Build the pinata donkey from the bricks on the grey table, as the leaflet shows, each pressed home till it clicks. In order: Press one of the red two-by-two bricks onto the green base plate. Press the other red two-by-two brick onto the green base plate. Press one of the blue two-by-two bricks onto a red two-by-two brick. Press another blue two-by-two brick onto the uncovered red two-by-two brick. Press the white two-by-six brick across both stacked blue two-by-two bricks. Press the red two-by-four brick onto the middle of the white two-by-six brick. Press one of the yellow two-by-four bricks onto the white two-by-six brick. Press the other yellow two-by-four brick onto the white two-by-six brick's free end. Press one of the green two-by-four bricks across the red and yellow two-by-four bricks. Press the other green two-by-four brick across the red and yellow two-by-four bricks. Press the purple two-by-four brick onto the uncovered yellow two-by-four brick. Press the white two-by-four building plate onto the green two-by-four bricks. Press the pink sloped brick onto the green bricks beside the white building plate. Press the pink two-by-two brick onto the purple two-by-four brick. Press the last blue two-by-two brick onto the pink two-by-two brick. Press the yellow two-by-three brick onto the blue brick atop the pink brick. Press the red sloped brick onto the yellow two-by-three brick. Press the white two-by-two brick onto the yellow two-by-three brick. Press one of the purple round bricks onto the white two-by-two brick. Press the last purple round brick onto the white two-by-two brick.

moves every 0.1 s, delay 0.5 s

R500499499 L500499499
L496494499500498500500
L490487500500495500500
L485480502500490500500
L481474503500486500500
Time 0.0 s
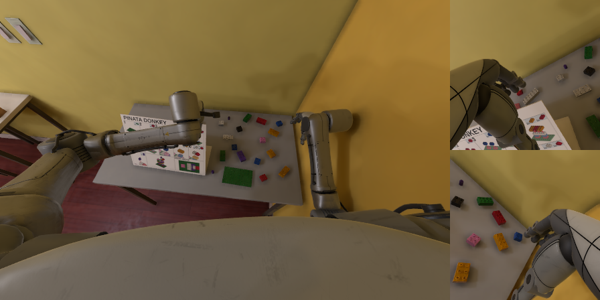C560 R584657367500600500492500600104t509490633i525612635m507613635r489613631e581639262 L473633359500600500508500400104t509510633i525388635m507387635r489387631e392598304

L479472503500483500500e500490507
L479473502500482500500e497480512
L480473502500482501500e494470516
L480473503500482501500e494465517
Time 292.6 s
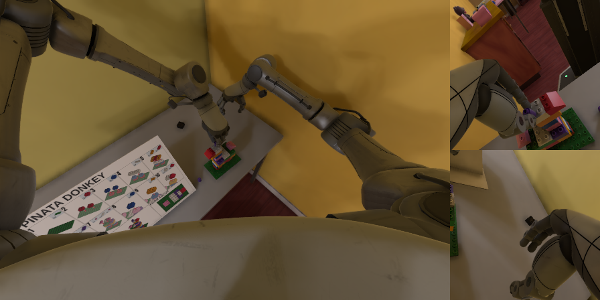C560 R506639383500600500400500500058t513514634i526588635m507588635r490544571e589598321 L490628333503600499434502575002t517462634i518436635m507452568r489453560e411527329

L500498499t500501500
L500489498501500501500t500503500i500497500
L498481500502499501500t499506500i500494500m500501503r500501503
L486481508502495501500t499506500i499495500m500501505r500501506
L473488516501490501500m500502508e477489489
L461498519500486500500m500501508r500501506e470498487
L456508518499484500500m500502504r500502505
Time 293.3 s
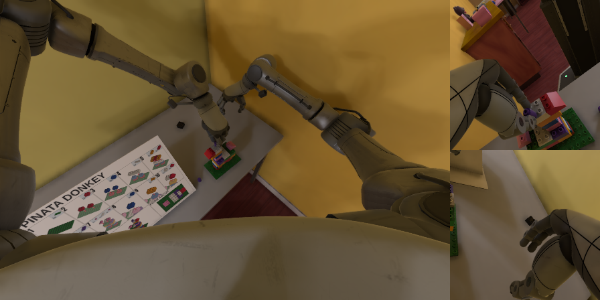C560 R506639383500600500400500500058t513514634i526588635m507588635r490544571e589598321 L490627333503600499434502575005t516464634i518434636m507452568r489453560e410527329

L456512515499482500500m500500502r500502504
R499498498 L457513511500482501500m500500502
R494495493500501500500 L459511508500482501500r500500501
R487490487500503500500 L460511506500483500500r500500501
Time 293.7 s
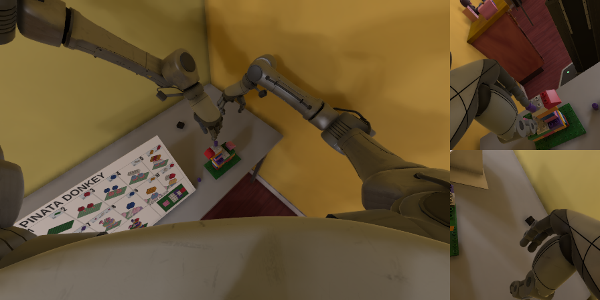C560 R506639383500600500400500500058t513514634i526588635m507588635r490544571e589598321 L482621338501600502427500568013t515470634i517428636m507454574r489454566e405521326

R477485479500506500500 L460510505500483500500m500499502
R470482472500510500500 L459510503500482501500
R468481467500513500500 L459510501500482501500
R468480464500515500500e485516493 L459510500501483500500
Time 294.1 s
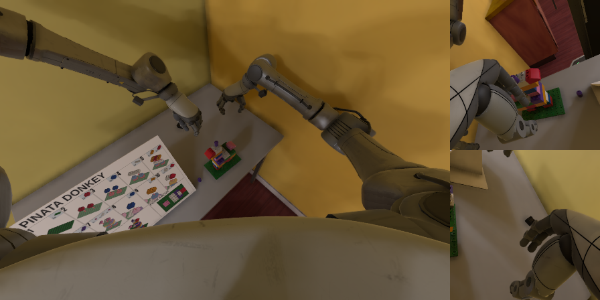C560 R505639382500600500400500500058t513514634i526588635m507588635r490544571e589598321 L464626344501600501412500547013t515471634i517428636m507454578r489457570e390523318

R469481462500516501500 L457509498500483500500
R470483460500517501500 L454509496500482501500
R473485458500517500500 L454509495500484501500
R476487456500517500500 L457507494500486500500
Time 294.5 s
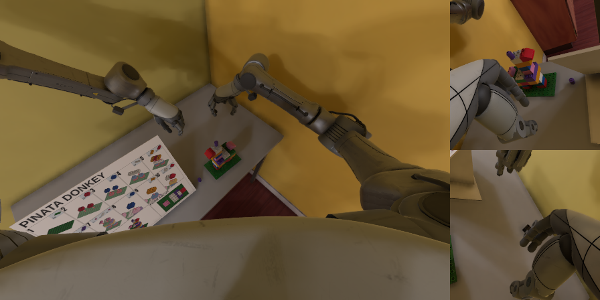C560 R495633373500600500401500512058t513514634i526588635m507588635r490544571e588601320 L446630346500600500402500522014t515471634i517428636m507453580r489456571e377526309

R481492453499517500500 L465504494500489500500
R487496451499516500500 L475503494500493501500
R498503452500514500500 L488501496500497501500
R508509456500512500500
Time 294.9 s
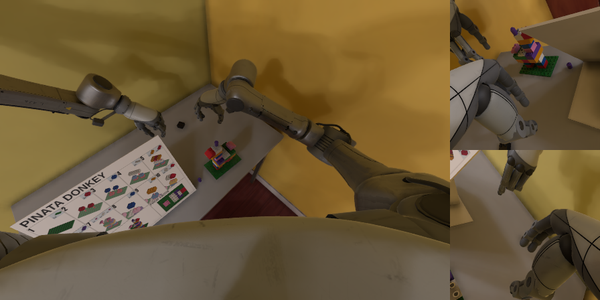C560 R482625357500600500406500535058t513514634i526588635m507588635r490544571e581608317 L427635345500600500400500496014t515471634i517428636m507453580r489456571e365528297

R513512467499509500500
R513511480499505499500
R509507490500502499500
hold
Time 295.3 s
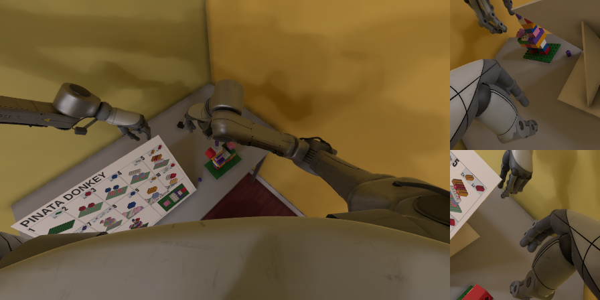C560 R475622337499600500418499557058t513514634i526588635m507588635r490544571e572616311 L413637343500600500402500482014t515471634i517428636m507453580r489456571e358530286

hold
hold
hold
hold
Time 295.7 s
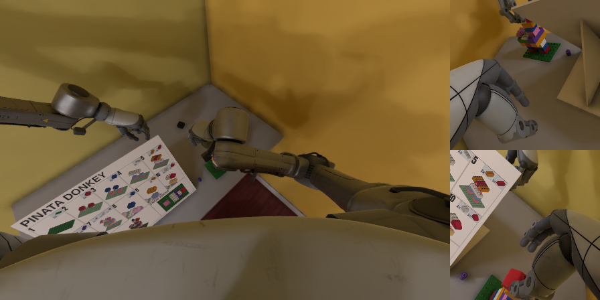C560 R479627326499600500425499566058t513514634i526588635m507588635r490544571e572624302 L413637344500600500402500482014t515471634i517428636m507453580r489456571e357530286

hold
R502500500
hold
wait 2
Rt500499500i500501500m500499500
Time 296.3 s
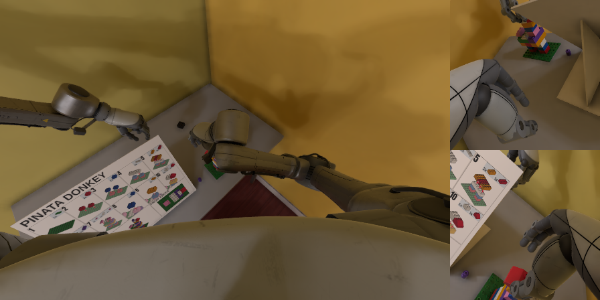C560 R480627325500600500425500566058t513514634i526588635m507588635r490544571e572625301 L413637343500600500402500482014t515471634i517428636m507453580r489456571e357530286

Rt499494501i498507501m499489497
Rt498486501i495515501m498468478
Rt497480500i492520500m499462458
Rt497482498m501473453
Ri495509498m502490468
Rm501498486
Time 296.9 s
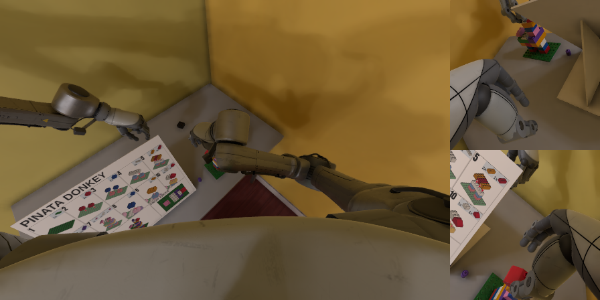C560 R480628325500600500425500566058t513514634i526589635m507587635r490544571e573625301 L413637343500600500402500482014t515471634i517428636m507453580r489456571e357530286

Rm500500495
hold
hold
Re511484519
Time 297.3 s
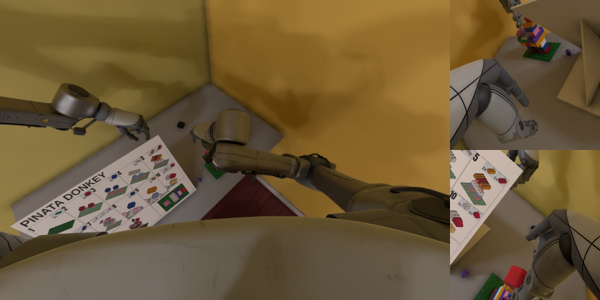C560 R480628325500600500425500566070t509493634i518609635m506548589r490544571e573625301 L413637343500600500402500482014t515471634i517428636m507453580r489456571e357530286

Re522465537
Re525453544
Re522448542
Re517445539
R501498498e512442537
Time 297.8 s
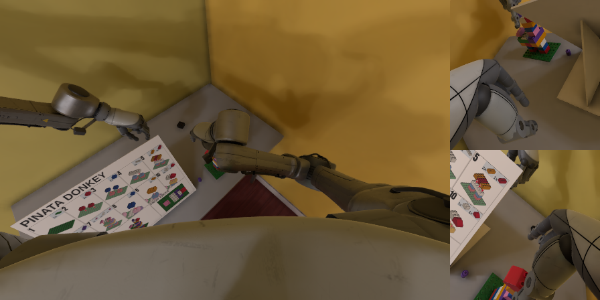C560 R480628325500600500425500566074t509490633i516612634m506547580r490544571e573625301 L413637343500600500402500482014t515471634i517428636m507453580r489456571e357530286

Re507440534
Re503440530
Re498440526
Re494440523
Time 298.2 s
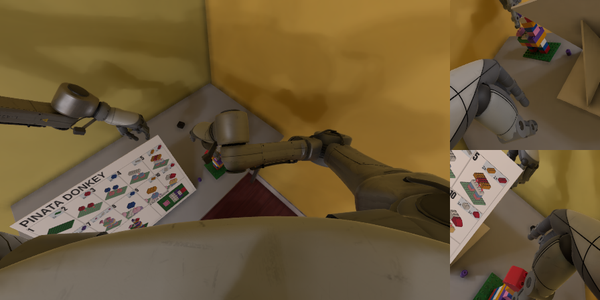C560 R480627325500600501425499566074t509490633i516612634m506547580r490544571e582607317 L413637343500600500402500482014t515471634i517428636m507453580r489456571e357530286

R501499499499500500500e489440520
R501499499e485442516
Re483441513
Re478443510
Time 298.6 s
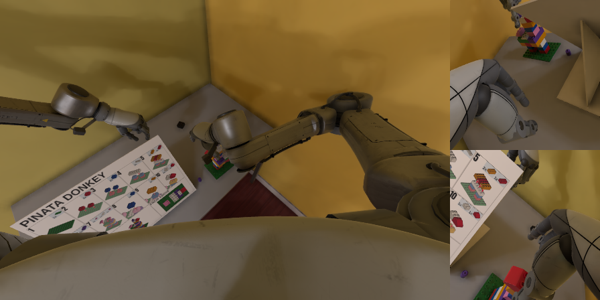C560 R480627325500600501425499566074t509490633i516612634m506547580r490544571e585583332 L413637343500600500402500482014t515471634i517428636m507453580r489456571e357530286

Re479452506
Re485471502
hold
hold
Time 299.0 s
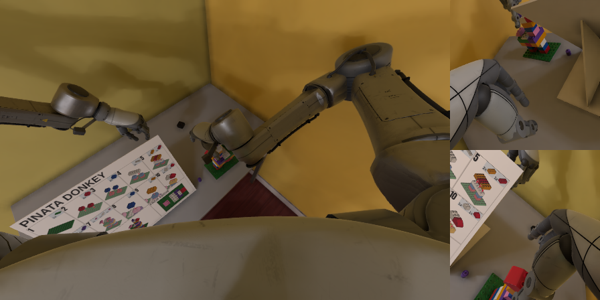C560 R480627325500600501425500566074t509490633i516612634m506547580r490544571e580559340 L413637343500600500402500482014t515471634i517428636m507453580r489456571e357530285

hold
hold
R492499496500501500500t501506501i500493501
R483501492500502500500t501510501i500490501
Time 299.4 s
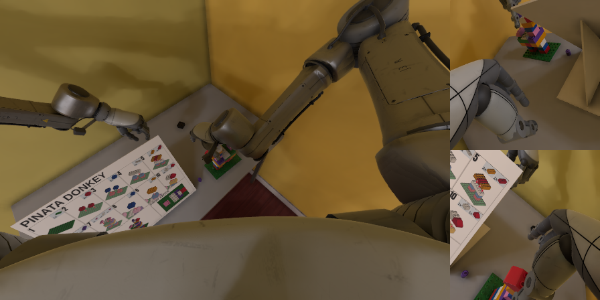C560 R480628325500600500425500566074t509490633i516612634m506547580r490544571e572540343 L413637343500600500402500482014t515471634i517428636m507453580r489456571e358530286

R478512484500503500500t502512501i500488501
R479526479500504500500t502511500i500489500e465532502
R487538478501505500500t502510500i500489500e470543499
R495545480501506500500t502511500i500489500e480549496
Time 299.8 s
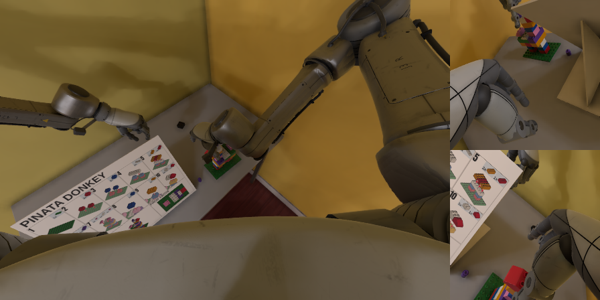C560 R480627325500600500425500566074t509490633i516612634m506547580r490544571e572539343 L413637343500600500402500482014t515471634i517428636m507453580r489456571e357530286

R501547484500506501500t502511500i500490500e490549493
R503545489500505501500t502511500i500489500e495544491
R503537494500504500500t502510500i500489500e497533492
R501526497t501509500i500489500
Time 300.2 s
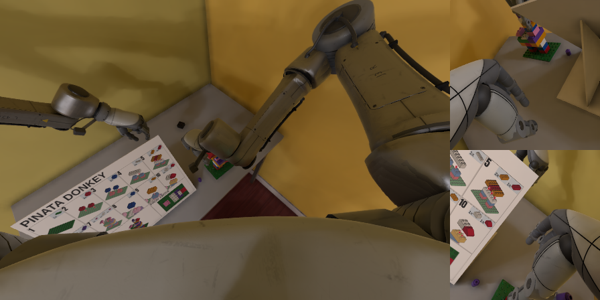C560 R472633319500600499428501570055t511503634i516599635m506547580r490544571e560547344 L413637343500600500402500482014t515471634i517428636m507453580r489456571e358530286

R501513499t501507500i500495500
R501504498t501507500i500495500
Rt499500500i500494499
Rt501512497i502481496m500500497r500500498
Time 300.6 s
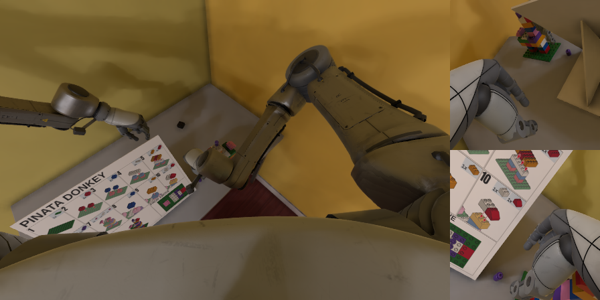C560 R470652313500600500434500575035t513516634i516585635m506547580r490544571e554567341 L413637343500600500402500482014t515471634i517428636m507453580r489456571e358529286

Rt500500501i500498500m501500500r499500500
Rt500501500i500501500m500500501
R501500500t499497501i498509502r500500501
R500504500i499504501
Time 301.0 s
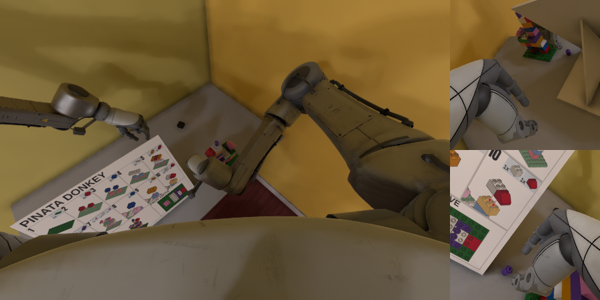C560 R471660313500600500436501577021t514525634i516576636m506547580r490544571e554573339 L413637343500600500402500482014t515471634i517428636m507453580r489456571e358530286

R500509500
R500513499
R500516499e498511496
R500519499e498512495
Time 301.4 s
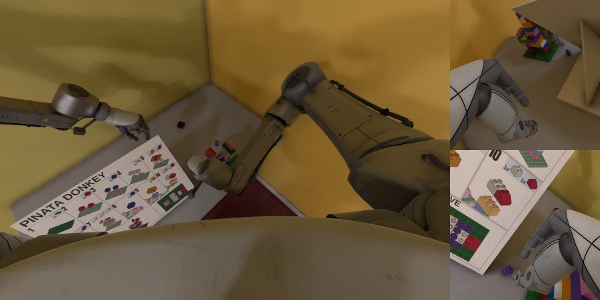C560 R470660312500600500436500577013t515529634i517569635m507547580r489544571e554573340 L413637343500600500402500482014t515471634i517428636m507453580r489456571e358530286

R501518500e499512495
R501514499e500510496
R501509499e500507497
R501504499e500503499
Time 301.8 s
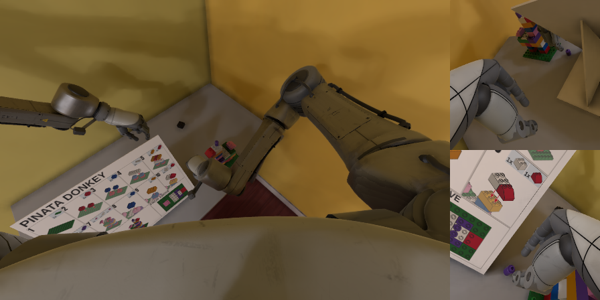C560 R470663313500600500436501576016t515528634i516573636m507547581r489544571e554576339 L413637343500600500402500482014t515471634i517428636m507453580r489456571e358530286

Re500501500
hold
hold
hold
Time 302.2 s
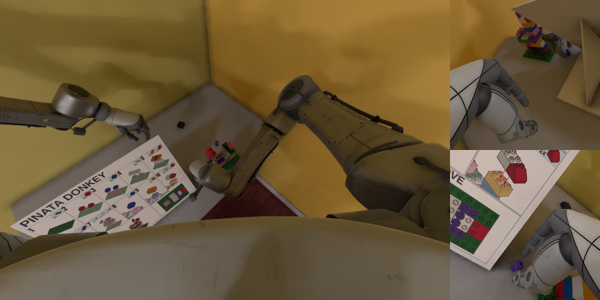C560 R470671313500600500436500577016t515528634i516573636m507547581r489544571e553581337 L413637343500600500402500482014t515471634i517428636m507453580r489456571e358530286

Rt500501501i500498500
Rt500504501i500494500
Rt501505500
Rt501506500i500494500
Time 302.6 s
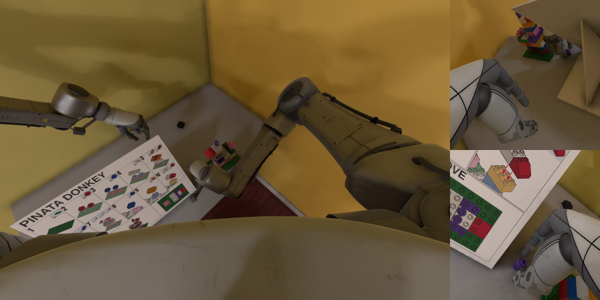C560 R470672313500600500436500577016t515528634i516573636m507547581r489544571e553582336 L413637343500600500402500482014t515471634i517428636m507453580r489456571e358529286

Rt501506500i501494500
Rt501505500i501494500
Rt501505500i501493500
Rt501506498i501493498m500500499
Rt501512496i502487495m500500497r500500497
Rt502518493i503482492m500500496
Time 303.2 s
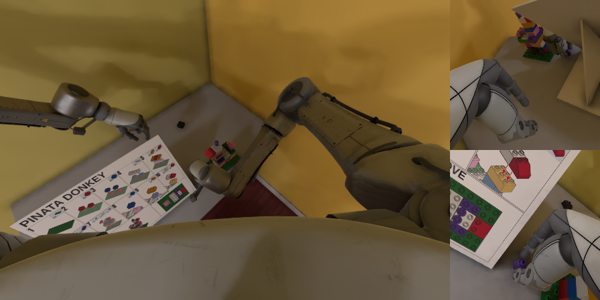C560 R470672313500600500436500577008t516533634i517567636m507547580r489544571e553582336 L413637343500600500402500482014t515471634i517428636m507453580r489456571e358529286

Rt502518494i503483493r500500497
Rt502519494i503482494m500500497r500500497
Rt502519494m500500497r500500497
Rt502519494i503482493m500500497r500500497
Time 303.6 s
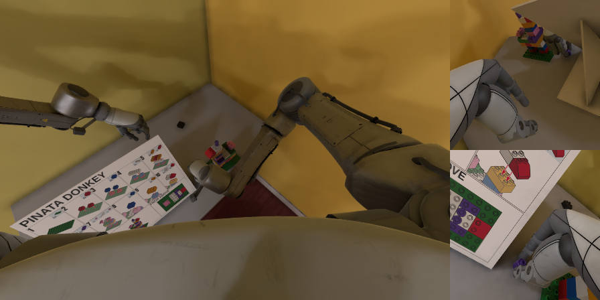C560 R470672313500600500436500577004t516535635i517563637m507547580r489544571e553582336 L413637343500600500402500482014t515471634i517428636m507453580r489456571e358529286

Rt502518494m500500497r500501497
R501498499t502518494m500500497r500501497
R501489499t502518494m500500497r500501497
R501479499t502518494m500500497r500501497e500485506
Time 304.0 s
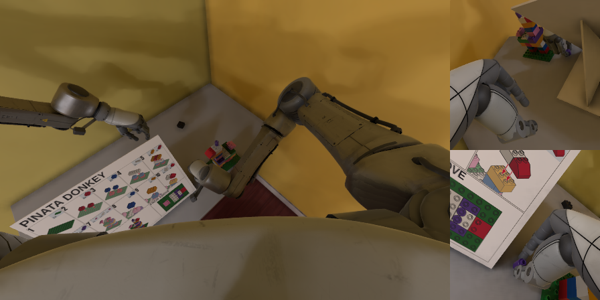C560 R470672313500600500436500577003t516536634i518562636m507547576r489544568e553582336 L413637343500600500402500482014t515471634i517428636m507453580r489456571e358529286

R503472498501494500500t502518494m500500497e502475509
R504468497501487500500e505466511
R507470494500483500500t503518494m500501498r500501499e510464511
R509474492499482500500e512466509
